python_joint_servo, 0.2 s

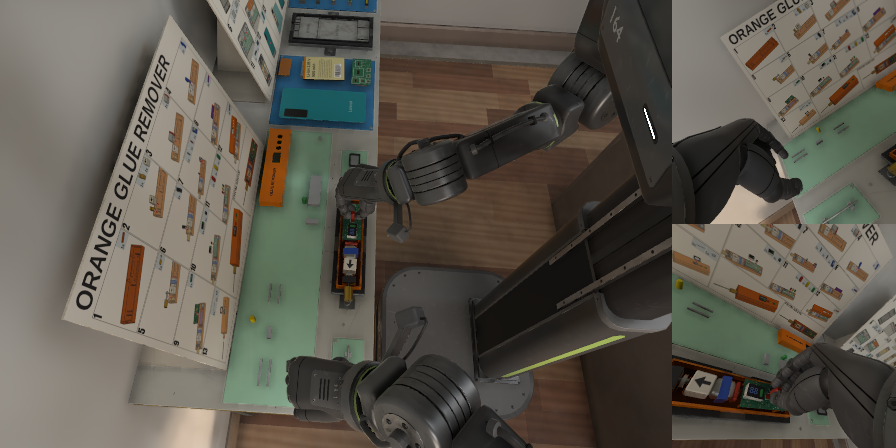R joints -15 -1 -37 108 -42 -78 61, 346 -43 57, 0 0 -100, 91 -42 0, 2, tips 13 31 105, 20 46 105, 6 45 106, -8 34 53, -18 33 48. L joints -10 55 -26 127 18 -53 56, 383 220 128, 0 -21 -98, -100 0 -1, 17, tips 13 -18 105, 13 -60 106, 6 -36 63, -8 -33 56, -18 -33 50. Torso joints 921. Base. Camera 369 298 687, 1 -45 -89, -100 -6 2
right.servo_j([-0.260, -0.026, -0.647, 1.889, -0.741, -1.367, 1.066])
right.gripper.move(0.002)
right.move_thumb(0.013, 0.031, 0.105)
right.move_index(0.020, 0.046, 0.105)
right.move_middle(0.006, 0.045, 0.106)
right.move_ring(-0.008, 0.034, 0.053)
right.move_little(-0.018, 0.033, 0.048)
left.servo_j([-0.179, 0.962, -0.449, 2.216, 0.323, -0.920, 0.977])
left.gripper.move(0.017)
left.move_thumb(0.013, -0.018, 0.105)
left.move_index(0.013, -0.060, 0.106)
left.move_middle(0.006, -0.036, 0.063)
left.move_ring(-0.008, -0.033, 0.056)
left.move_little(-0.018, -0.033, 0.050)
torso.move(0.921)
base.move(0.000, 0.000, 0.000)

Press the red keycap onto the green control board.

right.servo_j([-0.260, -0.023, -0.644, 1.872, -0.740, -1.351, 1.078])
right.gripper.move(0.000)
right.move_thumb(0.013, 0.034, 0.104)
right.move_index(0.020, 0.044, 0.105)
right.move_middle(0.005, 0.043, 0.105)
left.gripper.move(0.018)
left.move_thumb(0.012, -0.018, 0.104)
left.move_index(0.013, -0.060, 0.105)
left.move_little(-0.017, -0.032, 0.049)
